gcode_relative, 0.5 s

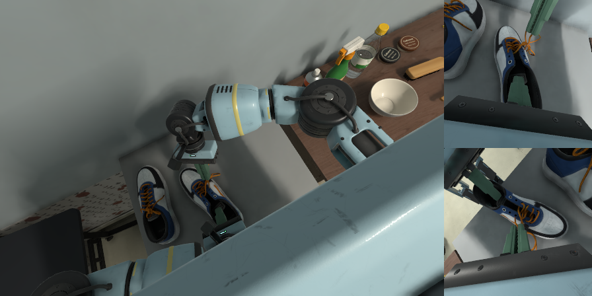R 488 -21 123, -46 20 -87, 65 74 -18, 3. L 378 12 91, 67 -16 -73, -20 -98 2, 0. Base. Camera 307 -37 744, 33 -11 -94, -59 -80 -11

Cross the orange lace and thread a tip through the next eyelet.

T1 G91 G1 X-2.5 Y3.3 Z-4.6 A0.0 B0.0 C0.0 S6.0
